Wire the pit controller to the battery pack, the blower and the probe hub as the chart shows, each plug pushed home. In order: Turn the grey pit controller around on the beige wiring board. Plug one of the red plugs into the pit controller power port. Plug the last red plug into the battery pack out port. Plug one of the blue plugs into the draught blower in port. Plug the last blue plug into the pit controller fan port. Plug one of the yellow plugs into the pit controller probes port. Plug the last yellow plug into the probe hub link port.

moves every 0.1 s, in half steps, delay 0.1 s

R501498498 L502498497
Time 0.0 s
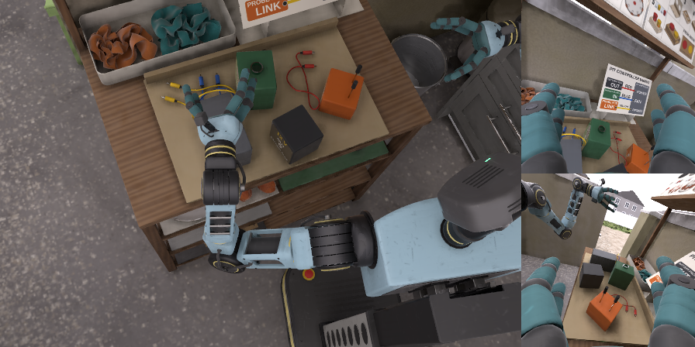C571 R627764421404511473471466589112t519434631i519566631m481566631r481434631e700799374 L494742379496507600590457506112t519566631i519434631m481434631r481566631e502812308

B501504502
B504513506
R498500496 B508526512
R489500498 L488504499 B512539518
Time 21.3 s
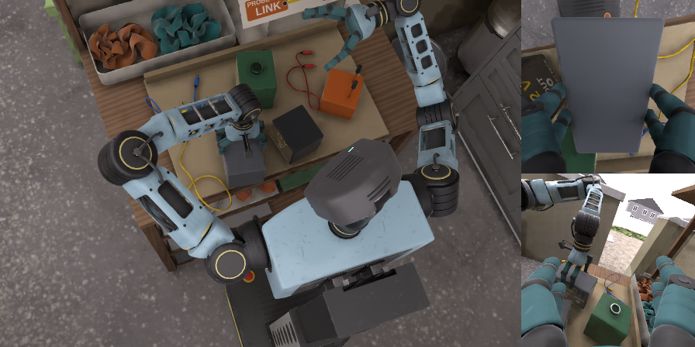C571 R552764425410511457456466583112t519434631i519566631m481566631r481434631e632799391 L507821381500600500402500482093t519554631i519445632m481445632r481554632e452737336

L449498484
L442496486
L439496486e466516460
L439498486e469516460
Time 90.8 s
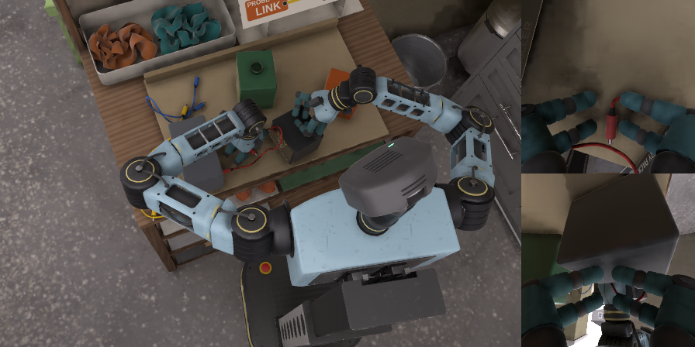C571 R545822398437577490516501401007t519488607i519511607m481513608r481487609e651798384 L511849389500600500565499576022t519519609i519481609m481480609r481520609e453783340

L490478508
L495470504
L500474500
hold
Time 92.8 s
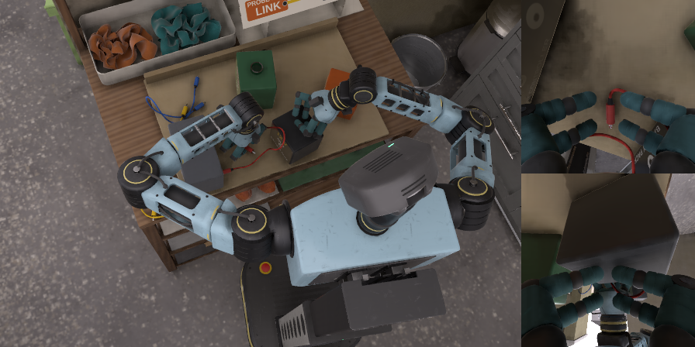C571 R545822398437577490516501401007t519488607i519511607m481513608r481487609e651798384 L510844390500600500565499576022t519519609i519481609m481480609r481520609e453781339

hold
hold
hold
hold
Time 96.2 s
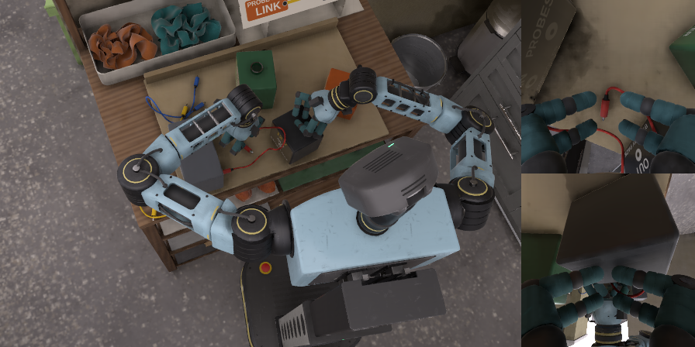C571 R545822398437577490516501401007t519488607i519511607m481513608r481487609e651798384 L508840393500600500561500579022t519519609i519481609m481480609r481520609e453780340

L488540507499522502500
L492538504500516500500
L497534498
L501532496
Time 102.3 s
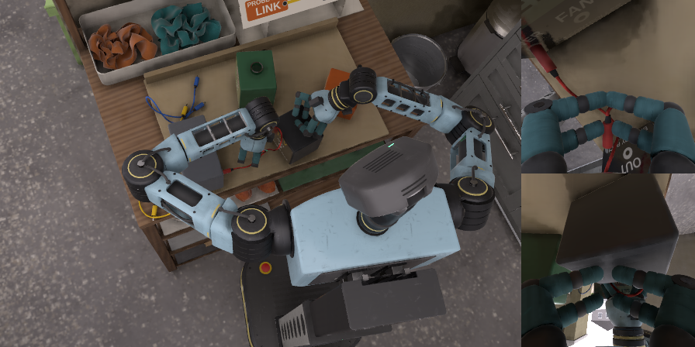C571 R545822398437577490516501401007t519488607i519511607m481513608r481487609e651797384 L515838381489599497502503600000t519503609i519493609m481489607r481511608e456782344

L534500479500416514500
L535512495499424512500
L532522507500438510500
L525530510501458506500
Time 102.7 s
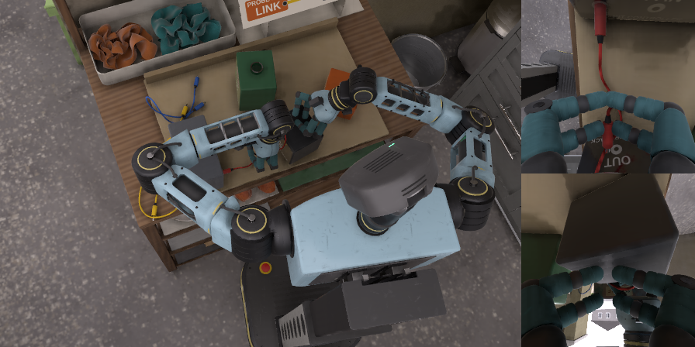C571 R545822398437577490516501401007t519488607i519511607m481513608r481487609e651797384 L521838378484598491455501589000t519503609i519493609m481489607r481511608e461785351

L516534509
L508526503502492501500
hold
hold
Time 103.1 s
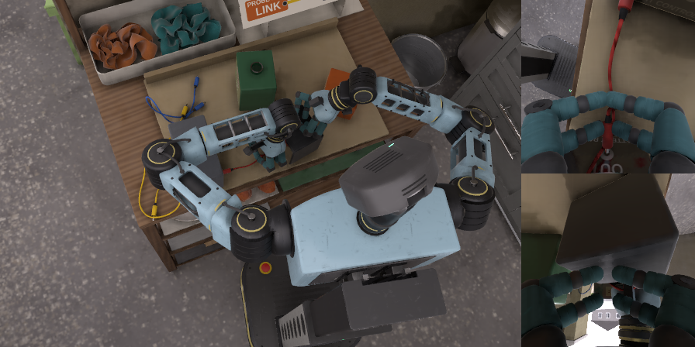C571 R545822398437577490516501401007t519488607i519512607m481513608r481487609e651797384 L523843380483598489443499582000t519503609i519493609m481489607r481511608e464788352

hold
R499506497 L504500501t500491492i500515488m500511492r500488491
R499512497 L508500503t500490491i500516487m500512491r500488490
R499516497 L511500505r500487490
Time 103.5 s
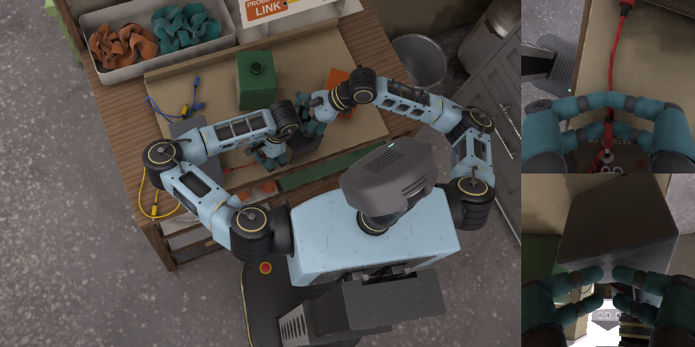C571 R545822398437577490516501401007t519488607i519511607m481513608r481487609e651797384 L524844380483598489443499582000t519503609i519493609m481489607r481511608e464788352

R499520497 L508498506
R499522497 L508498506
R499526497 L508498506
L510500507
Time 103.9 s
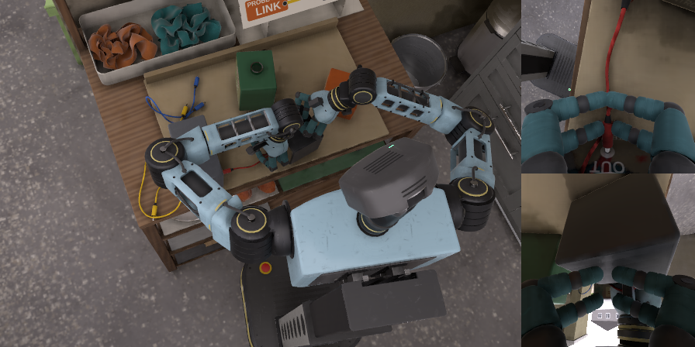C571 R544822398437577491516501401007t518488606i519511606m481513608r481487609e651798384 L525844381483598489443499582000t519503609i519493609m481489607r481511608e465788354

Rt500500502i500500502m500499499r500502498 L510498507
Ri500499502m500498499r500503498
Ri500498501m500497498
R501524498t500501502r500503499
hold
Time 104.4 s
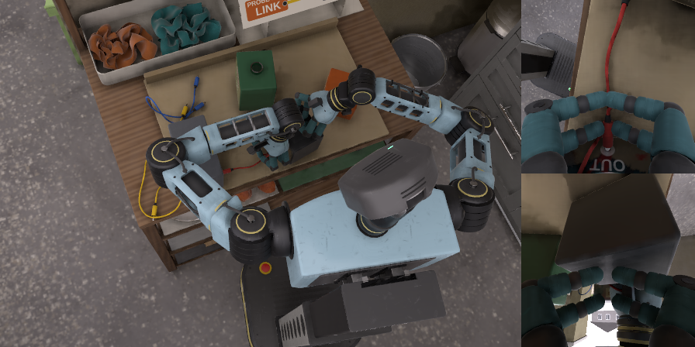C571 R544822398438578491516502401007t518488606i519511605m481511607r481489607e651797385 L525844381483598490443499582000t519503609i519493609m481489607r481511608e466788354

Ri500499502r500501500
Rt500500502i500500502m500501501r500499500 Lt500489490i500517485m500514489r500486488
Ri500500503r500498501 L507498505501500498500t500488490i500518484m500515488r500485487
Rt500499503i500501503m500502502 L507498505503500495500i500518484
Rr500498501 L508498506504500491500i500518484
L508498506505500489500i500518483
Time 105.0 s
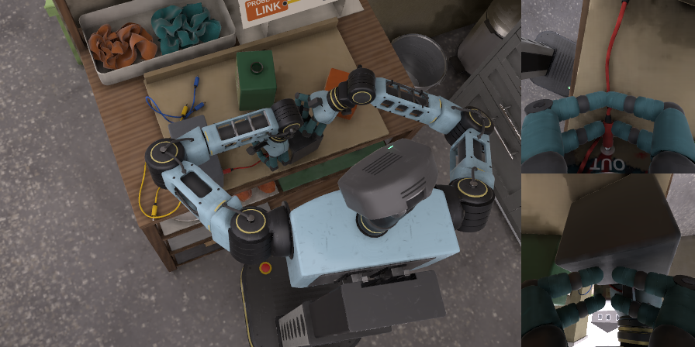C571 R544822398438578491516501401007t518488606i519511605m481511608r481489608e651797385 L526844381486599491443499582000t519503609i519494609m481489607r481511608e465788353

L513498506
Ri500500503 L514498507505500493500t500488489
Rt501500502m500500499r500501499 L516498509
Rm500499499 L518498510502500497500
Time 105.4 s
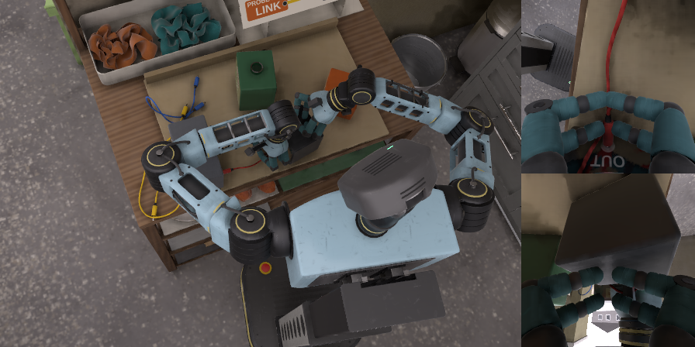C571 R544822398438578491516501401007t518488606i519511605m481512608r481488608e651797385 L526844381490599494443500582000t519503609i519494609m481489607r481511608e464789352

L519498511
L518498510
hold
Rm500501500 L516498509
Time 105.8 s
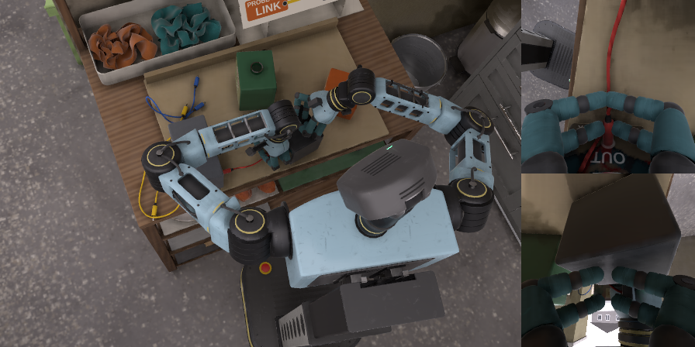C571 R544822398438578491516502401007t519488606i519511605m481511607r481489607e651797385 L527844382491599494443500582000t519503609i519494609m481489607r481511608e464789352

Rt500499503r500499501 Le505490511
Ri500501503m500501501
hold
hold
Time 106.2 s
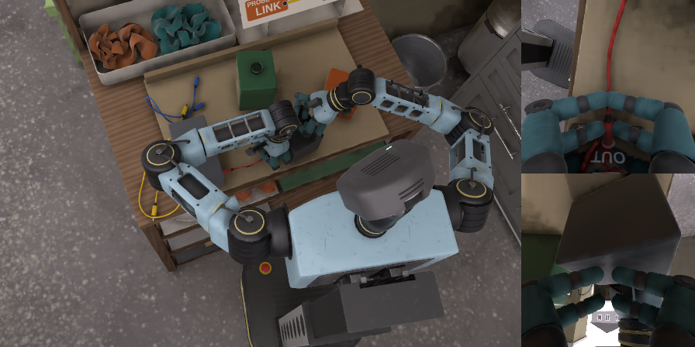C571 R544822398438578491516502401007t519488606i519511605m481512608r481488608e651797384 L527844382491599494443500582000t519503609i519494609m481490607r481511608e464788353

L508498506t500489491i500517485m500513489r500486488
L503498502t500491493i500514488m500510492r500489491
L497498498t500492494i500512490m500508494r500491493
L493498495t500493495i500511492m500507495r500492494
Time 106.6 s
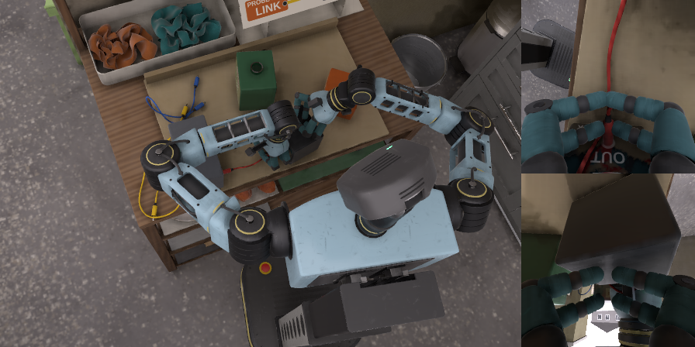C571 R544822398438578491516502401007t519488606i519511605m481512608r481488608e651797384 L527844382492599495443500582000t519503609i519493609m481489607r481511608e464787353

Lt500494495i500510493m500506496r500493495
Lt500494496i500509494m500505497r500494496
Rt500498503 L497500498t500495496r500495497
Ri500501503m500501500r500499500 Li500508494m500505497
Lt500495496m500504497r500495497
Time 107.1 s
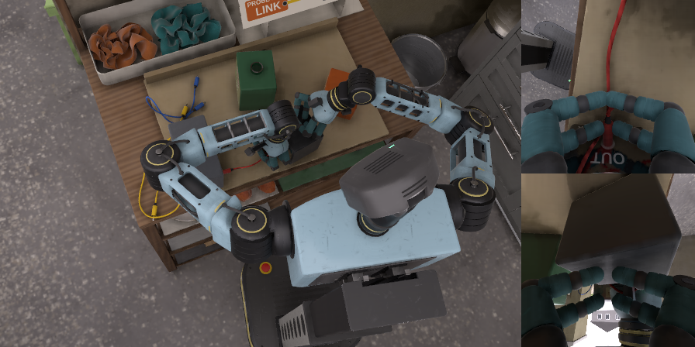C571 R544822398437577491516502401007t519489606i519511605m481512608r481488608e651797385 L527844382491599494443500582000t519503610i519493610m481489608r481512608e463787352

hold
Rt500499503m500499500r500501500 L500500500t500500498i500503496m500501499r500499498
Ri500500502m500498499r500502499 L501498503t500510500i500493499m500495501r500505500
R501518498t500500502 Lt500515499i500487499m500491501r500509500
R501512498 Li500487500m500491501r500509501
R501506498t500499503 Lt500510500
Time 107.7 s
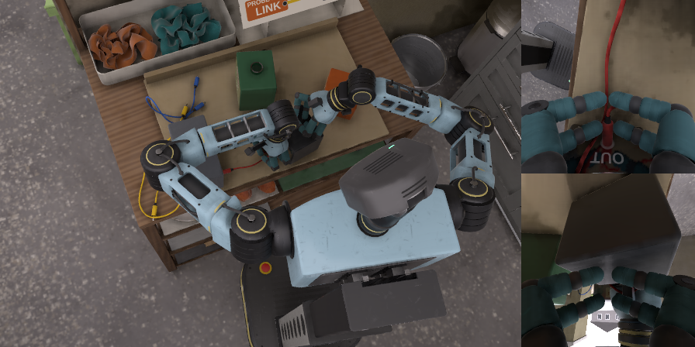C571 R544822398438578491516502401007t518488606i519511605m481511608r481489608e651797385 L526843382491599494443500582007t519511609i519488609m481485608r481515608e463787352

R501500498i500501503m500501501r500499501
R501500498 Lm500499500r500501500
Rt500498502
Rr500499501
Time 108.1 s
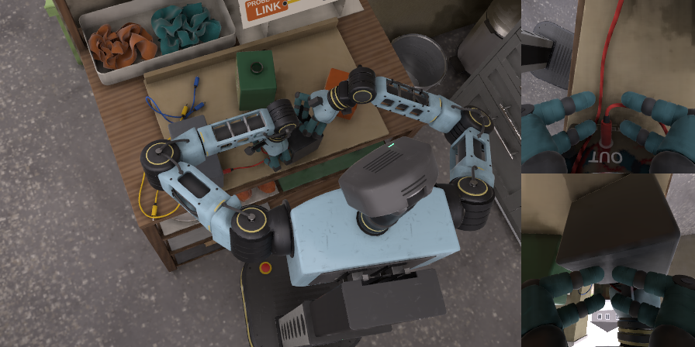C571 R545822398437577490516501401007t518489607i519512607m481511608r481489608e651798385 L526843382491599494443500582025t519521609i519479609m481479609r481521609e463787352

Rm500501500
Ri500502502r500499500
Rm500501500 L499498497
Rr500499500 L496478495t500497498i500504498m500504498r500496498
R498498499 L493454493t500499500i500501500m500501500r500499500
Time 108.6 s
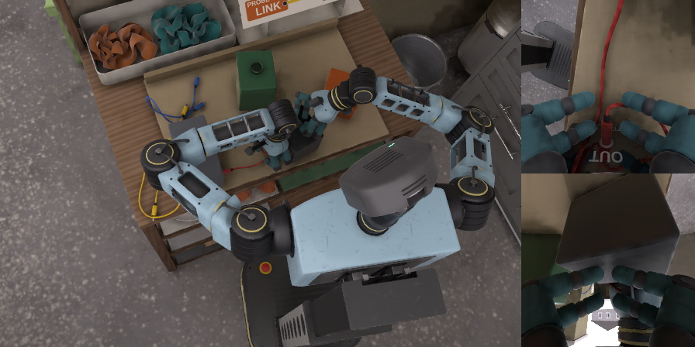C571 R545822398437577490516501401007t518488607i519511607m481513609r481488608e651798384 L526843382491599494443500582026t519521609i519479609m481479609r481521609e463787352

R498476499497502501500 L492428494t500497499i500505498m500505498r500495498
R496452502493508500500 L493412495t500500501i500499501m500500501r500500501
R490444515475532497500t500499501m500501500r500499500e482474519 L493398500e493444510
R482456526454556493500t500499501i500501501 L488396507500496500500i500498501e490424508
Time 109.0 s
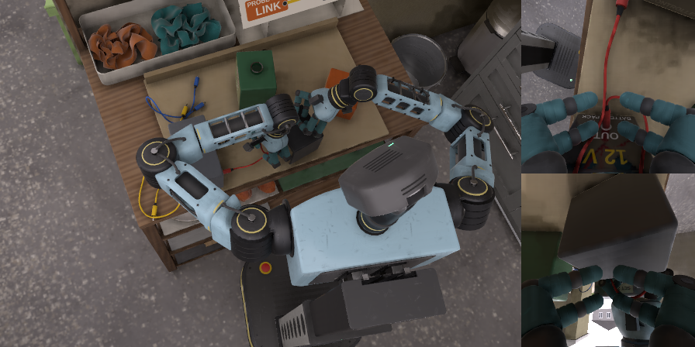C571 R544819398437577490514499401010t518487608i519513608m481513609r481487609e650797385 L525833381491599494443500582020t519519608i519482608m481482608r481518608e461783352

R505510493506492502500 L502520497500500500500e501510498
Le506542495
Re516516487
R505504493
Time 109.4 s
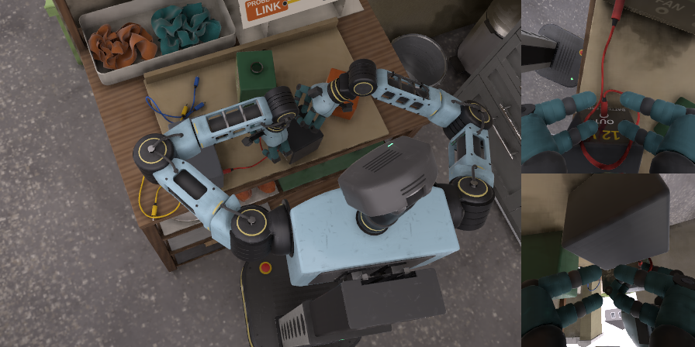C571 R544817399437577490510495401011t518486609i519514609m481514609r481486609e650795386 L525829382491599494443500582023t519519609i519481609m481481609r481519609e461781352

hold
hold
L501472498e503484507
R500500500498504499500 L500442500e500460510
